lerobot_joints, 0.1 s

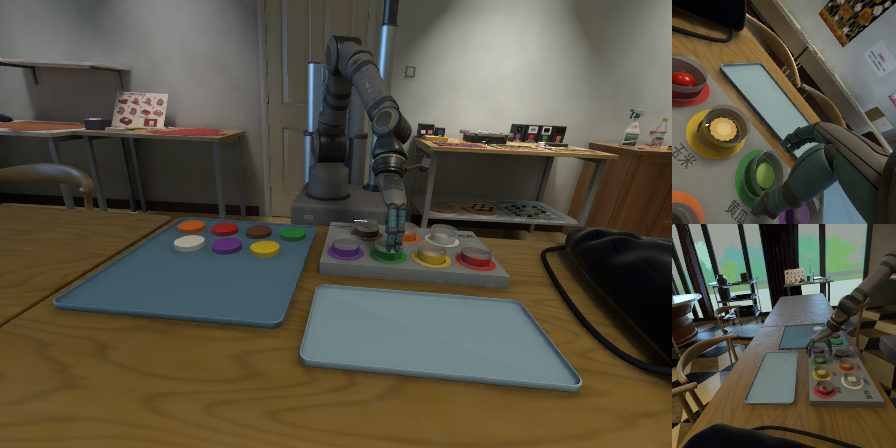R joints -20 17 5 108 -41 25 54, 515 167 66, 1 -3 -100, 100 3 1, 70, tips 13 -2 104, 20 81 105, 6 80 105. Torso joints 396. Base. Camera 1076 102 299, -93 -6 -36, -9 100 4
{"j1.pos": -19.8, "j2.pos": 17.3, "j3.pos": 5.0, "j4.pos": 108.3, "j5.pos": -40.8, "j6.pos": 25.2, "j7.pos": 54.4, "grip.pos": 87, "thumb_x.pos": 12.8, "thumb_y.pos": -2.1, "thumb_z.pos": 104.4, "index_x.pos": 19.8, "index_y.pos": 80.7, "index_z.pos": 105.3, "middle_x.pos": 5.6, "middle_y.pos": 80.3, "middle_z.pos": 105.4, "t1.pos": 396.1, "forward.pos": 0.0, "left.pos": 0.0, "turn_left.pos": 0.0}

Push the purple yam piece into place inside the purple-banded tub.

{"j1.pos": -15.5, "j2.pos": 14.8, "j3.pos": 7.4, "j4.pos": 109.6, "j5.pos": -36.7, "j6.pos": 21.6, "j7.pos": 46.2, "grip.pos": 87, "thumb_x.pos": 13.0, "thumb_y.pos": -1.1, "thumb_z.pos": 104.5, "index_x.pos": 19.6, "index_y.pos": 80.1, "index_z.pos": 105.1, "middle_x.pos": 5.5, "middle_y.pos": 80.5, "middle_z.pos": 105.4, "t1.pos": 396.1, "forward.pos": 0.0, "left.pos": 0.1, "turn_left.pos": 0.0}
